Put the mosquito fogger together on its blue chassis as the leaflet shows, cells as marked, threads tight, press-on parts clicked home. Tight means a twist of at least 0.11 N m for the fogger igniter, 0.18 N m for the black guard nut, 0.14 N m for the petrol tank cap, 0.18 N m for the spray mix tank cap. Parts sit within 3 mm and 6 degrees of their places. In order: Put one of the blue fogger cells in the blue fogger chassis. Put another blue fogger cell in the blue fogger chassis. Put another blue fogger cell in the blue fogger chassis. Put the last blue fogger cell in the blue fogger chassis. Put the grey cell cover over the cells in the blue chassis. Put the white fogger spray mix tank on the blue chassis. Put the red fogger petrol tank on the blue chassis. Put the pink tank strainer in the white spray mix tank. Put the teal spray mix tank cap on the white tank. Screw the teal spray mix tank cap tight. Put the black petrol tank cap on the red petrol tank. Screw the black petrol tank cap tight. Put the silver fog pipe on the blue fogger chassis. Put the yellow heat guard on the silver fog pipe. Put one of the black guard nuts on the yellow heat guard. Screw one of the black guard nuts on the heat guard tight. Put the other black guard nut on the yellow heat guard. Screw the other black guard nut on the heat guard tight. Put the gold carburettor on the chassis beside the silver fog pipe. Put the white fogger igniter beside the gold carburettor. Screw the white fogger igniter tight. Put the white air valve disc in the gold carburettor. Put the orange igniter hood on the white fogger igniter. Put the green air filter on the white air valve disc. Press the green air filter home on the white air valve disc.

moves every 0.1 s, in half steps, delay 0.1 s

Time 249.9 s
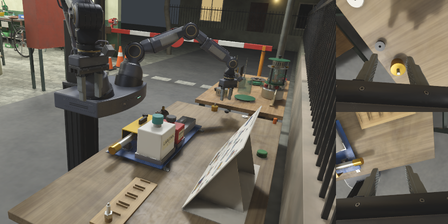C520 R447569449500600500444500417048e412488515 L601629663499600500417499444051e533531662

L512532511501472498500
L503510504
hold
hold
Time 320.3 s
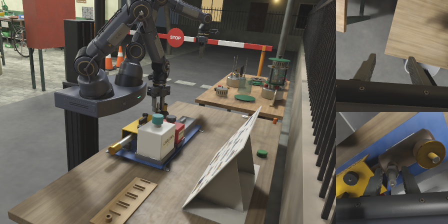C520 R495623579500600500572500570035e471501541 L558569694501600500475500403058e484488675

R498498499502432501500
R498498499502474501500
hold
hold
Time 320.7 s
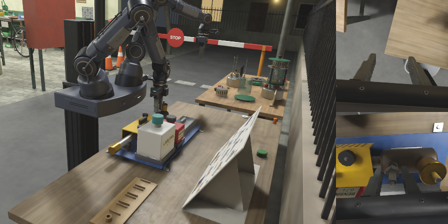C520 R496623579499600500538500593032e473504535 L558569694501600500475500403058e484488675

R496500500501500498491
hold
R496500498500500500491
hold
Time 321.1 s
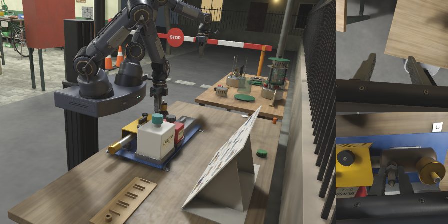C520 R496623579500600500538500593021e473504535 L558569694501600500475500403058e484488675

hold
R496500498498508499500
R496500498498550499500
R496500498500594500500
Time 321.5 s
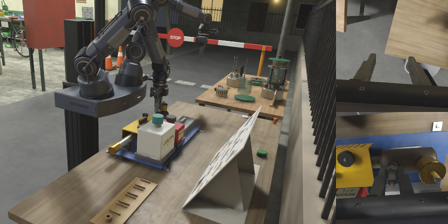C520 R496623579500600500543500590021e473504535 L558569694501600500475500403058e484488675

R496500498500616500500
R496500498500620500500
R496500498500618500500
R496500498499620502500e487482554
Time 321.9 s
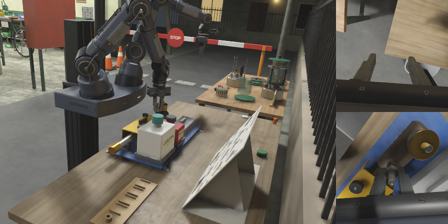C520 R496623579500600500596500528021e470500543 L558569694501600500475500403058e484488675

R498500499499618502500
R498500499500620500500
R498500499500620500500
R498500499500618500500
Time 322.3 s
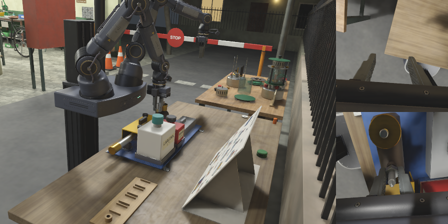C520 R495623579500600500583500445021e467496554 L558569694501600500475500403058e484488675

R498500499500620500500
R498500499500618500500
R499500497500620500500
R499500497500620500500
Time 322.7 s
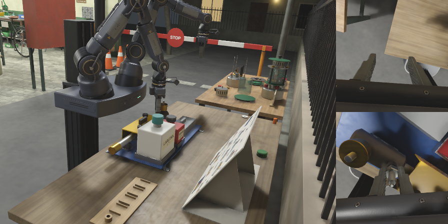C520 R495623579500600500510500401021e465494563 L558569694501600500475500403058e484488675

R499500497500618500500
R499500497498620499500
R499500497498618499500
R497500496500620500500
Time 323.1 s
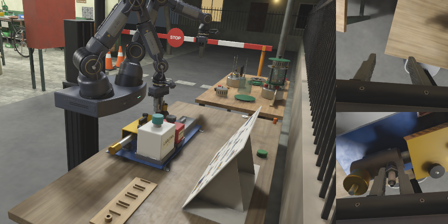C520 R495623580500600500430500428021e462494573 L558569694501600500475500403058e484488675

R497500496500618500500
R497500496498618499500
R497500496498620499500
R496500495500618500500
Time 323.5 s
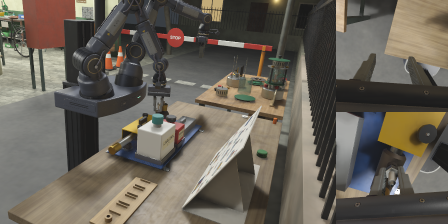C520 R496623580500600500400500508021e459496584 L558569694501600500475500403058e484488675

R496500495500620500500
R496500495500620500500
R496500495499618502500
R496500495499618502500
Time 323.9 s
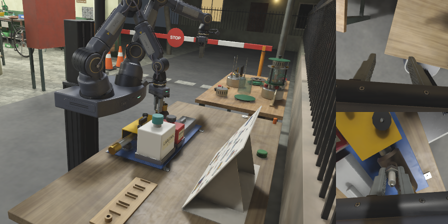C520 R496623580500600500442500581021e455499595 L558569694501600500475500403058e484487675

R495500497499620502500
R495500497500610500500
R495500497500570500500
hold
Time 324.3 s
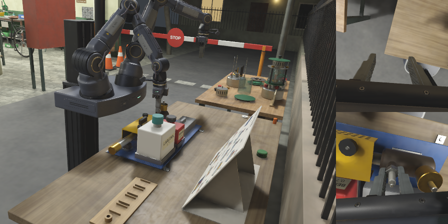C520 R496623579500600500514500599021e452506606 L558569694501600500475500403058e484487675

R495500497499504502500
hold
hold
R495500497500498500514
hold
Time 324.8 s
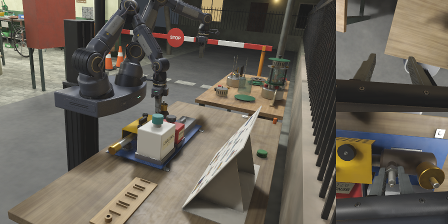C520 R496623579500600500525500597021e451507608 L558569694501600500475500403058e484487675

hold
hold
hold
hold
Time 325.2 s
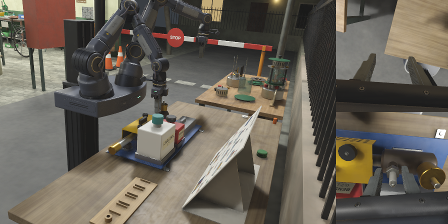C520 R496623579501600500525500597035e451506607 L558569694501600500475500403058e484487675

R497498501499492502500
R497498501499454502500
R497500501500410500500
R496500498503392499500
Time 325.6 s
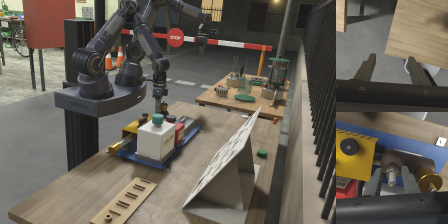C520 R496623579500600500502500600035e452506606 L558569695501600500475500403058e484488675

R496498498500388500500
R498498499500386500500
R498498499500386500500e514482456
R498500499500386500500
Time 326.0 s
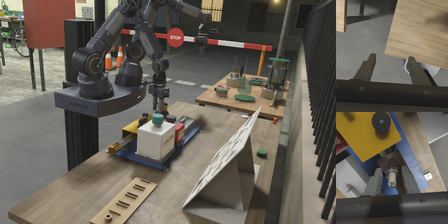C520 R495624579500600500427500569035e455500595 L558569694501600500475500403058e484488675

R496500498500388500500
R498498499500388500500
R498498499500386500500
R497498501502388501500
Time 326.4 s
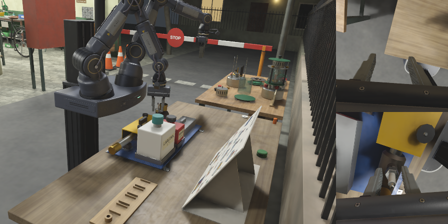C520 R496624579500600500400500502035e458496585 L558569694501600500475500403058e484488675

R498498499502388501500
R498500499500388500500
R498500499500386500500
R496498498500386500500
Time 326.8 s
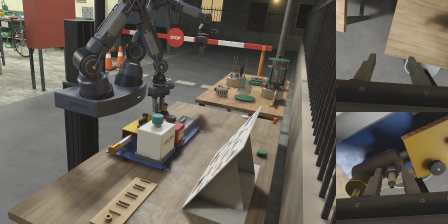C520 R496624579500600500439500421035e461494575 L558569694501600500475500403058e484488675

R496498498500386500500
R496500498500386500500
R498500499500386500500
R498498499500388500500
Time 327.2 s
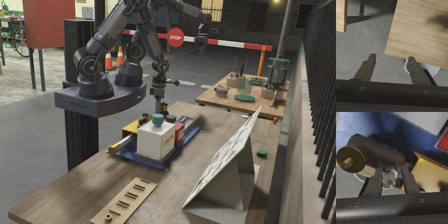C520 R495624579500600500518500402035e464494565 L558569694501600500475500403058e484488675

R498498499500386500500
R496500498500388500500
R498500499500388500500
R498498499500386500500
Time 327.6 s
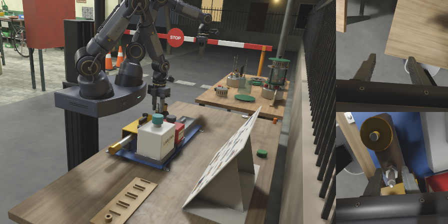C520 R496624579500600500585500448035e467496556 L558569694501600500475500403058e484488675

R498498499500388500500
R496500500500386500500
R496500500500386500500
R496500498500388500500
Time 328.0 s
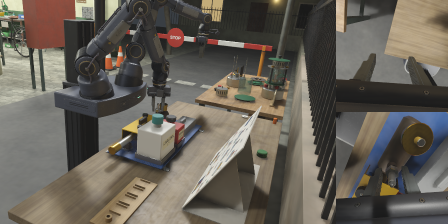C520 R496623579500600500598500519035e470499546 L558569694501600500475500403058e484488675

R498500499502386501500
R498498499502386501500
R498498499500396500491
R498500499500434500500
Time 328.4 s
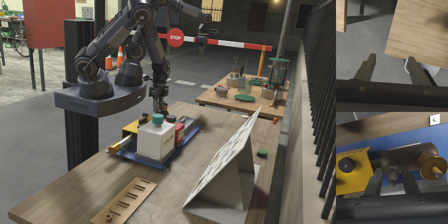C520 R496623579500600500544500590035e473503536 L558569694501600500475500403058e484488675

R498500499500474500500
hold
R496498498501500498491
hold
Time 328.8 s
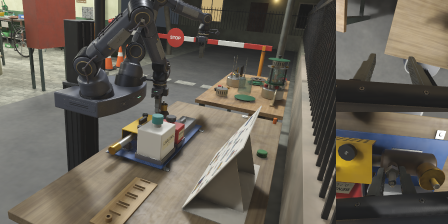C520 R496624579500600500524500597021e474505534 L558569694501600500475500403058e484488675

R496498498500502500491
hold
R496498498500508500500
R496498498500548500500
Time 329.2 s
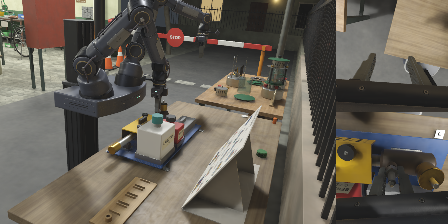C520 R496624579500600500525500597021e473505534 L558569694501600500475500403058e484488675

R496500498500592500500e489478537
R496500498500614500500
R496500498500618500500
R496500498500618500500
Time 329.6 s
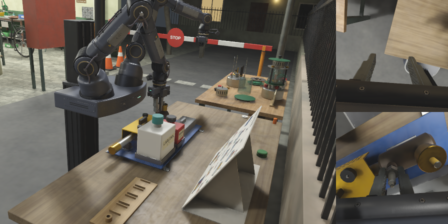C520 R496624579500600500571500570021e472501540 L558569694501600500475500403058e484488675

R496500498500616500500
R496500498500618500500
R496500498500618500500
R496500498500618500500
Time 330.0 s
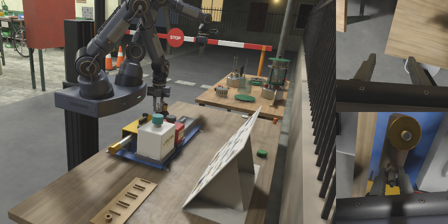C520 R496624579500600500600500491021e469497549 L558569694501600500475500403058e484488675

R496500498500620500500
R498500499500618500500
R498500499500616500500
R498500499500618500500
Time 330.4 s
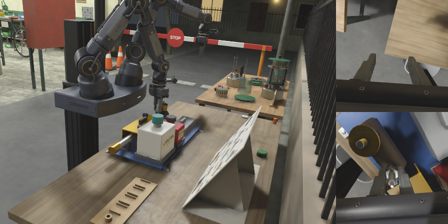C520 R495624579500600500549500413021e466495559 L558569694501600500475500403058e484488675

R498500499500616500500
R499500497500616500500
R499500497500616500500
R497500496500616500500
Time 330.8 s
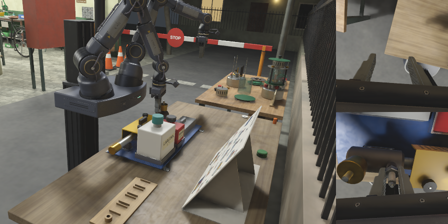C520 R495624579500600500466500406021e463494568 L558569694501600500475500403058e484488675

R497500496500618500500
R497500496500616500500
R497500496500616500500
R497500496498614499500
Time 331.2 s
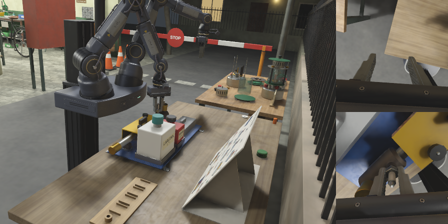C520 R496624580499600500407500464021e461495578 L558569695501600500475500403058e484488675

R497500496498620499500
R497500496500618500500
R497500496500618500500
R497500496500616500500
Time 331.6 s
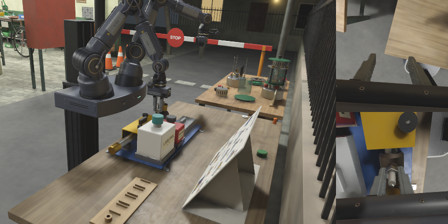C520 R496624580500600500408500539021e457497589 L558569694501600500475500403058e484488675

R495500497498616499500
R495500497498618499500
R496500498499614502500
R496500498499616502500
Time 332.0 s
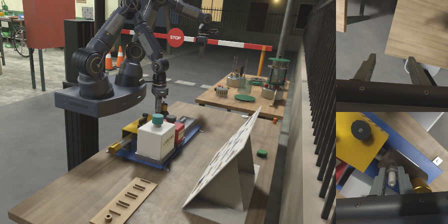C520 R496624579500600500479500598021e454502600 L558569694501600500475500403058e484488675

R496500498500610500500e484536552
R496500498500568500500
R496498498499524502500
hold
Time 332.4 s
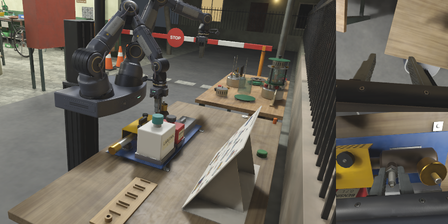C520 R496624579500600500539500592021e451508610 L558569694501600500475500403058e484488675

R496498498500500500500
hold
hold
R496498498500500500514
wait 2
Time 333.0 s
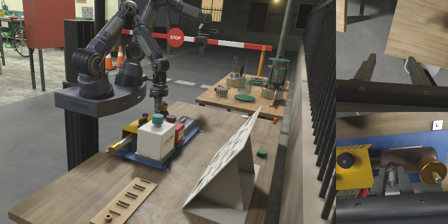C520 R496624579500600500541500591021e451508610 L558569694501600500475500403058e484488675

hold
R498500499500492500500
R498500499500452500500
R498500499500412500500
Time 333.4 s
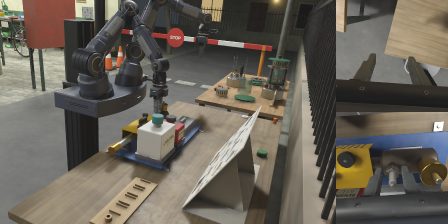C520 R496624579500600500539500592035e451508610 L558569694501600500475500403058e484488675

R498498499500390500500
R498498499500384500500
R496498498500386500500
R496500498500388500500
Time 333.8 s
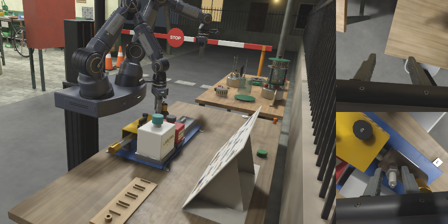C520 R496624579500600500459500591035e454502601 L558569694501600500475500403058e484488675

R497500501500384500500
R497498501500386500500
R498498499500386500500
R496498498502384501500
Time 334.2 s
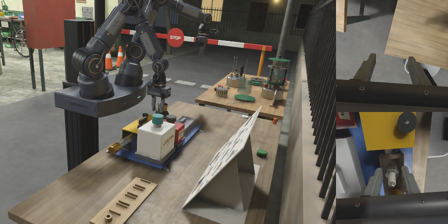C520 R496624579500600500405500530035e457498590 L558569694501600500475500403058e484488675

R498498499502388501500
R498500499500386500500
R498500499500388500500
R496498498500388500500
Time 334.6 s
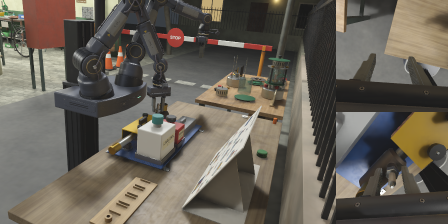C520 R496624579500600500409500458035e460495579 L558569694501600500475500403058e484488675

R498498499500388500500
R496500498500386500500
R498498499500386500500
R498498499500388500500
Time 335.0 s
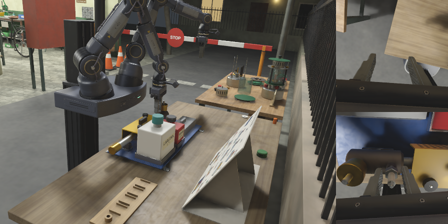C520 R496624579500600500481500402035e463494570 L558569694501600500475500403058e484488675

R498500499500388500500
R498500499500388500500
R496498498500386500500
R496498498500386500500
